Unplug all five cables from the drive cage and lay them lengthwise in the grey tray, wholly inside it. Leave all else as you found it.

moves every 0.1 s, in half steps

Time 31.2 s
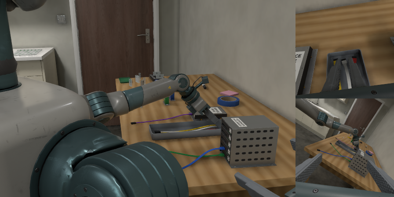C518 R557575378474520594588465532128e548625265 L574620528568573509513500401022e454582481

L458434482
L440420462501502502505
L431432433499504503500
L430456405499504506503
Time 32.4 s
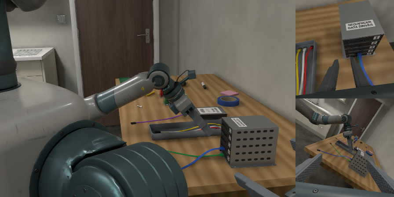C518 R557575378474520594588465532128e549625265 L552606480564577506508501400034e433591488

L526538422
L532548458
L532550487
L525540498
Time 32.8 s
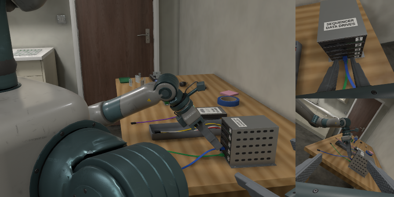C518 R557575378474520594588465532128e549625265 L557614470563577505508500400034e439596483

L515524502
hold
hold
hold
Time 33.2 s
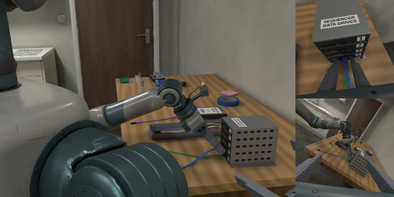C518 R557575378474520594588465532128e549625265 L560617470564577505508500400034e440597482

L497498499500500500467
hold
hold
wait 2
L490498499
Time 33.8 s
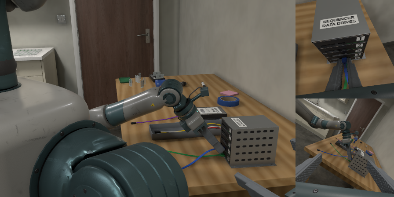C518 R557575378474520594588465532128e549625265 L560617470563577505508500400013e440597482

L481496500
L467490497
L456480495
L456450490
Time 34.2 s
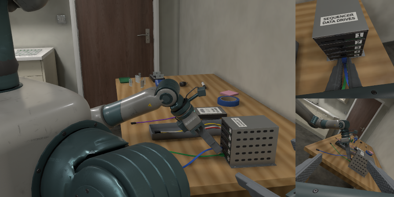C518 R558575378474520594588465532128e549625265 L556616470564577505508500400013e437597483

L466418484
L473394477499500503500
L471380473
L462380463500502504500
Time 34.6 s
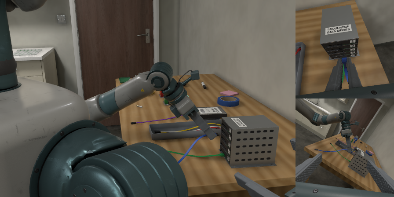C518 R557576378474520594588465532128e549625265 L551601466563577505508500400013e438589487

L450384456500502504500
L441392445499502506500
L435400439499500506500
L432406434e514430510
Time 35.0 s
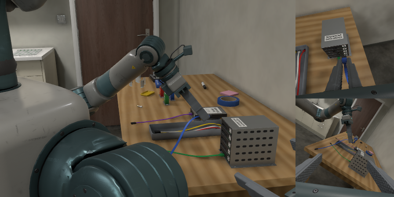C518 R557575378474520594588465532128e549625265 L542582458561579505507500400013e441577489

L429414434499500506500e497402521
L437428443e485392524
L448446455e483408518
Re503500501 L467468471
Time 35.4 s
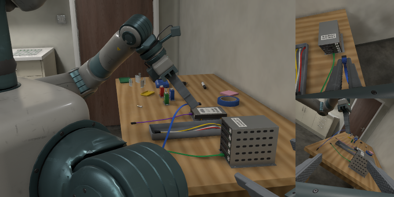C518 R557575378474520594588465532128e548625265 L532569448560580505508501400013e439561493

hold
hold
hold
hold
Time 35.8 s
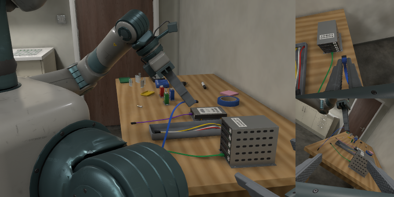C518 R557576378474520594588465532128e549625265 L530567446559580504507500400013e439559493

hold
hold
hold
hold
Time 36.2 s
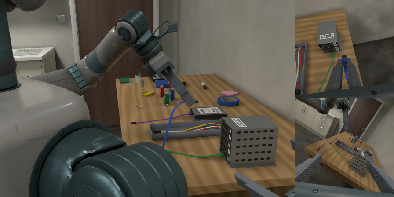C518 R557575378474520594588465532128e549625265 L530567446559580504507500400013e439559493

L496468512
L497440528
L497424547
L499430565500498500500
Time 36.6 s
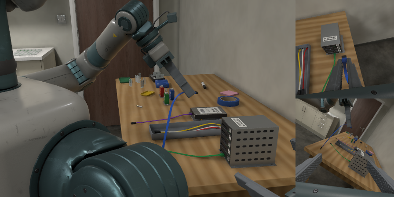C518 R557575378474520594588465532128e549625265 L530561449559580504507500400013e438554494

L497448585
L497462604501496497500
L498478613
L498488615501496494500
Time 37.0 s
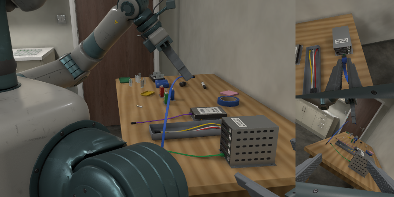C518 R557575378474520594588465532128e549625265 L530553466559580505509500400013e432551496

L499496614
L498498615502496496500
L498498615502496496500
L498498615
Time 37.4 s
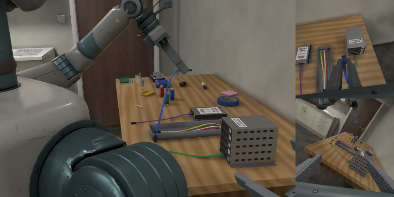C518 R557575378474520594588465532128e549625265 L530552486561579506510500401013e426552498

L498498615501498494500
L498498615501498494500
L498500615501496494500
L498498613
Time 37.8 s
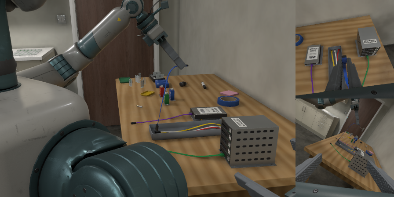C518 R557575378474520594588465532128e548626265 L531552504563578506511500401013e422553499

L498498601502496496500
L498498587
L498512568
L501530549
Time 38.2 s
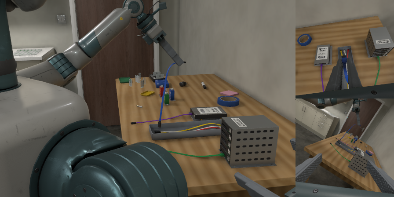C518 R557575378474520594588465532128e548626265 L531553522564577508512500401013e422552499

L509554530501498497500
L522570517
L554572511
L585568510502500496500
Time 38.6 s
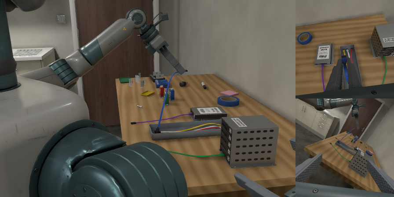C518 R557575378474520594588465532128e548626265 L533562526564576508513500401013e423558498

L610566508502500496500
L617570508501498494500
L612580505501498494500
L603592501
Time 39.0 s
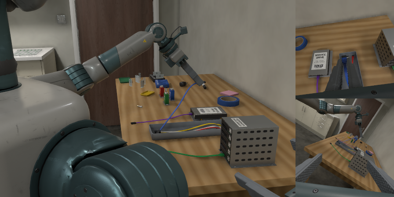C518 R557576378474520594588465532128e549625265 L554576528566575508513499401013e438561493

L587604495502500496500
L570616491502500496500
L554624487
L540628484
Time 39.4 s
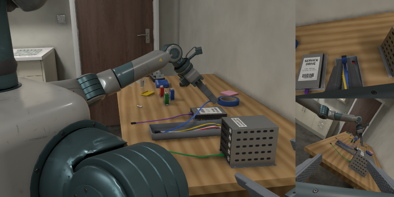C518 R557576378474520594588465532128e549625265 L567593527567574508513500401013e447569488

L528622484
L519612488e518564472
L510586494
L504562495
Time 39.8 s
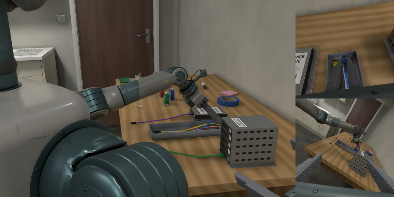C518 R557575378474520594588465532128e548625265 L572615525567573509513500401013e450580484

L499534498
hold
hold
hold
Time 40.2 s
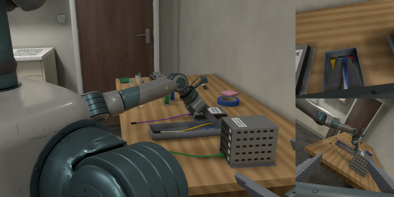C518 R557575378474520594588465532128e548625265 L572620525567573509513500401013e450582483

hold
L497498499500500500510
L497498499499500498509
hold
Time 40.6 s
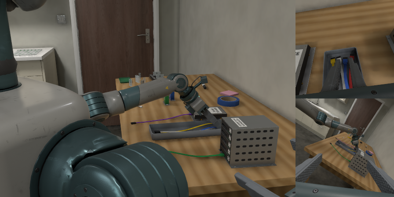C518 R557575378474520594588465532128e548625265 L572620525567573509513500401022e450582483

hold
L497496499
L489482498
L478462495
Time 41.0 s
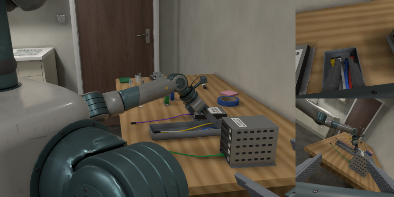C518 R557575378474520594588465532128e548625265 L572620525568573509513500401022e450582483

L459438484501500502500
L444424464501502502505
L436436437499504503500
L435460409499504506506
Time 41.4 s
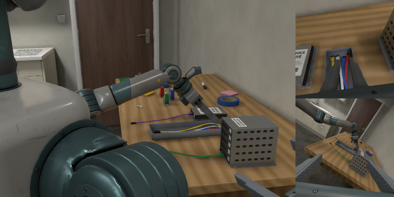C518 R557575378474520594588465532128e548625265 L564609520567573509513501401027e441581488

L438486388499506506500
L443500377499506506500
L450508373497508507500
L459512369497506507500
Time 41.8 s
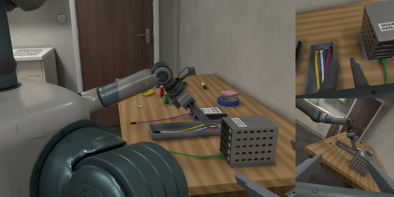C518 R557575378474520594588465532128e548625265 L556607503566575508510501401031e431585491

L473516368
L489520367499504503503
L505528378
L517538397
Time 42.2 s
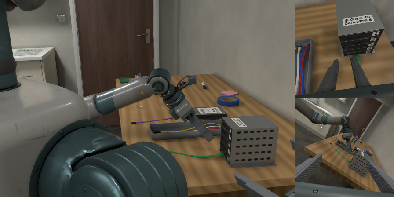C518 R557575378474520594588465532128e548625265 L552611478564577506508501400034e431590489

L528548432
L532554465
L531550490
L525538498
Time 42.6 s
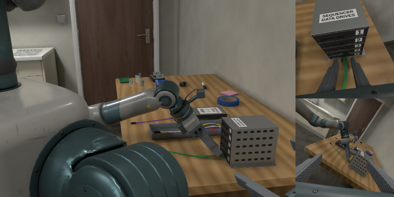C518 R557575378474520594588465532128e549625265 L557619470564577505507501400034e436595484

L514524500
hold
hold
hold
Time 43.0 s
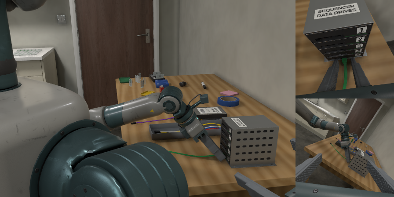C518 R557575378474520594588465532128e548625265 L560623470564577505507500400034e438597483

L497498499500500500466
hold
hold
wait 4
L490496499
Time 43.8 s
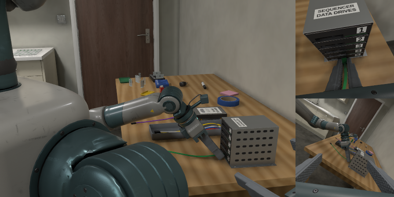C518 R557575378474520594588465532128e548625265 L560623470563577505507500400013e438597483

L480496498
L467488500
L455474500
L454438503
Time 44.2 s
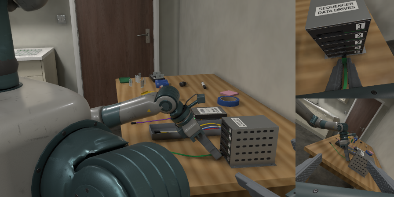C518 R557575378474520594588465532128e549625265 L556622470564577505507501400013e434597485

L465408508498500501500
L471382514
L467372519499500503500
L455370526499500503500
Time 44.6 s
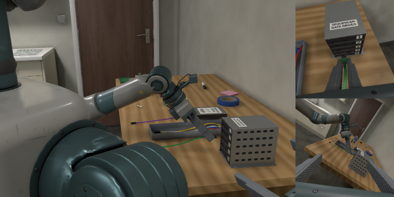C518 R557576378474520594588465532128e548625265 L550604472563577505508500400013e433587489

L444374531499500503500
L434382537
L425388543499500503500
L420396549
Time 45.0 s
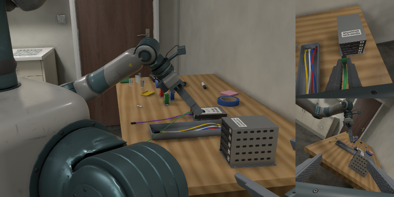C518 R557575378474520594588465532128e548625265 L540584478562578505508500400013e428575495

L418402550499500503500
L425420543
L441438533
L462462522
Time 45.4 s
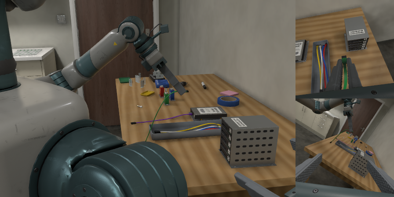C518 R557575378474520594588465532128e548625265 L529570485562579505508500400013e419566498

L480480510
hold
hold
hold
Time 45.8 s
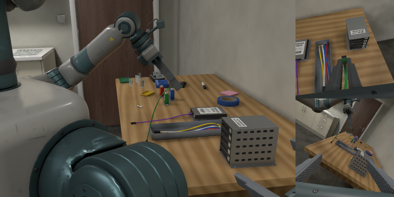C518 R557575378474520594588465532128e548625265 L525567487561579505508500400013e418564499

hold
hold
hold
hold
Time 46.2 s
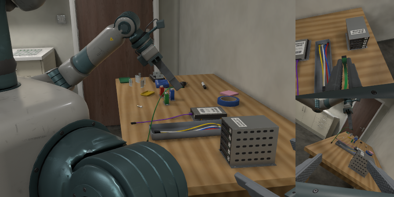C518 R557575378474520594588465532128e548625265 L525567487561579505508500400013e418564499

L499470506
L499442510
L502428518
L505434523
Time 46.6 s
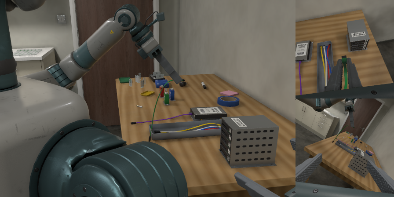C518 R557575378474520594588465532128e548625265 L526562488561579504508500400013e419560499

L506452532502498499500
L508464538
L508480542501496497500e511492498
L509488544501496497500e511498498
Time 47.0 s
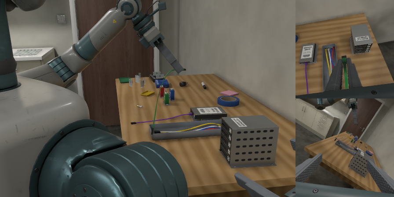C518 R557575378474520594588465532128e548625265 L527553495561579505509500400013e422555499

L509496544501496497500
L508498542
L508498542501498497500
L508498542501496497500
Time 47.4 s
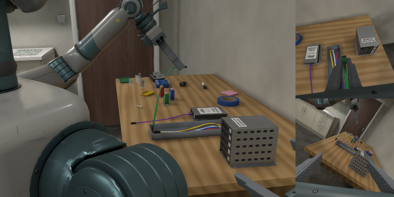C518 R557575378474520594588465532128e549626265 L529553502562578506510500401013e422555498

L509498544
L510498541
L508498538502498499500
L506500532
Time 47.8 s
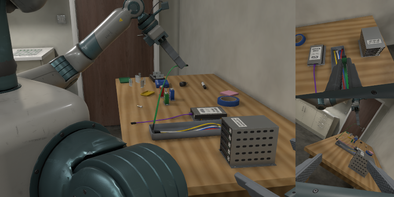C518 R557575378474520594588465532128e549626265 L531553510563578507512500401013e423554498

L504514526501498497500
L503530519501498497500
L509552513
L521566508
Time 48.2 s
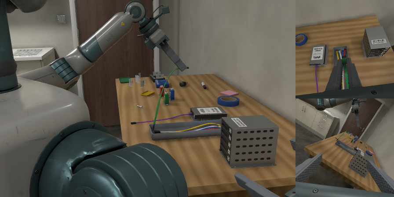C518 R557575378474520594588465532128e549626265 L533557513563577508513500401013e423557498

L555570508501500497500
L587566511
L610564516501500494500
L614570520501498494500
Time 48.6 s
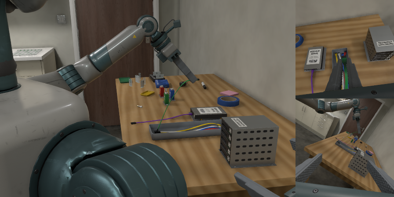C518 R557575378474520594588465532128e549626265 L545569515564576507512499401013e431562496

L608580524503498493500
L597592526503498493500
L582606528
L566616529
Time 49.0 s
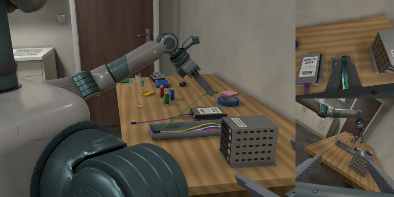C518 R557575378474520594588465532128e549626265 L563585520566575508513500401013e444567490

L548626531502500496500
L534628528
L522622524
L515610519501498497500
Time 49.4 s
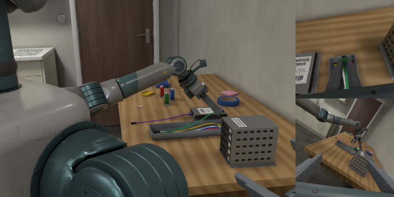C518 R557575378474520594588465532128e549626265 L571607524567574508512500401013e449576485

L508586512
L503562505
L498532501
hold
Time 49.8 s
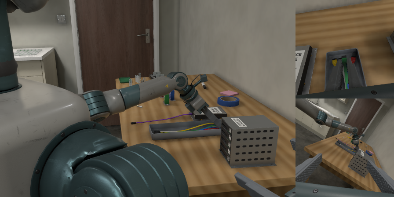C518 R557575378474520594588465532128e549626265 L572619526568573509513500401013e451581483

L497502499
hold
L497498499
hold
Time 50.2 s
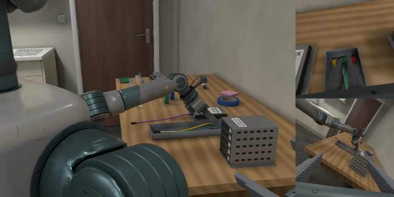C518 R557575378474520594588465532128e549626265 L572620526568573509513500401013e451582483

L497496499500500500510
L497498499500500500509
L497498499
hold
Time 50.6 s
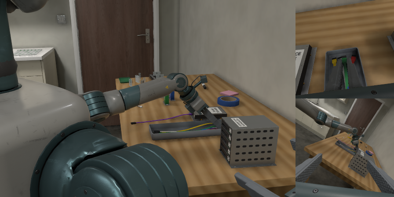C518 R557575378474520594588465532128e549626265 L572620526568573509513500401013e451582483

hold
hold
hold
L490484499
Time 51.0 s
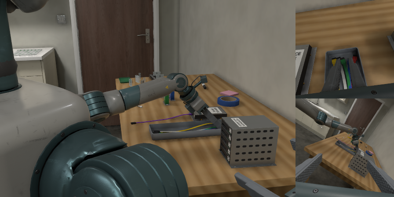C518 R557575378474520594588465532128e549626265 L572620526567573509513500401022e451582483

L479464497500500500508e485498507
L459436495
L438416492499500503516
L419408492
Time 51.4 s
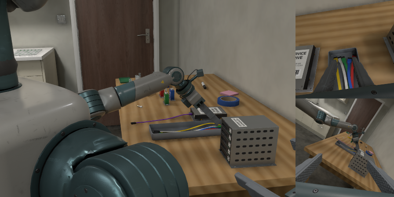C518 R557575378474520594588465532128e549626265 L567612525567574509513500401046e445581486

L405408489499502506516
L398414489498502508500
L395416488498502511516
L394416490498500511500
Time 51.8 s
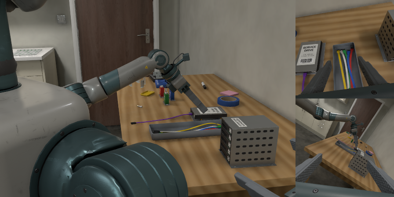C518 R557575378474520594588465532128e549626265 L551597524564576509513501401078e432576493

L393416488498500511515
L393418488498500511500
L395418488498502511507
L411430490496502509500
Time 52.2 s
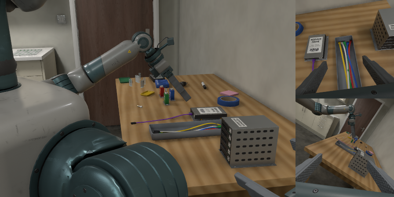C518 R557575378474520594588465532128e549626265 L533583522560580509513501401100e420569498

L431444492
L455464493498500504500
L476482496498500504500
hold
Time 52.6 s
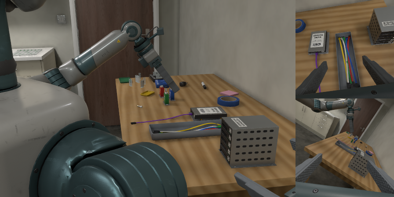C518 R557575378474520594588465532128e549626265 L524575521557582508513500401100e415565499

hold
hold
hold
hold
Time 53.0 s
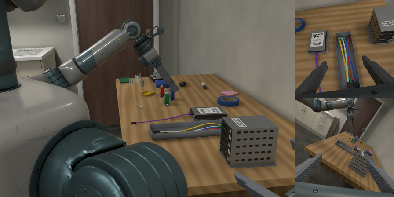C518 R557575378474520594588465532128e549626265 L524575521557582507513500401100e415564499

hold
hold
hold
hold
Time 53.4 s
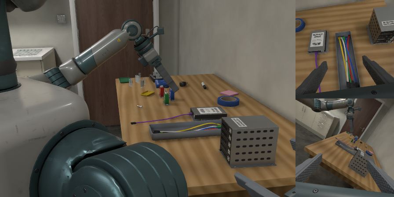C518 R557575378474520594588465532128e549626265 L524575521557582507513500401100e415564499

hold
hold
hold
hold
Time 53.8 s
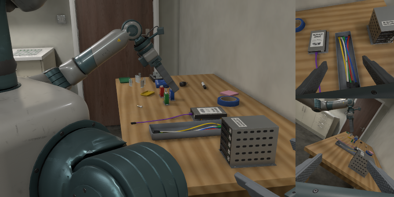C518 R557575378474520594588465532128e549626265 L524575521557582507513500401100e415564499

done
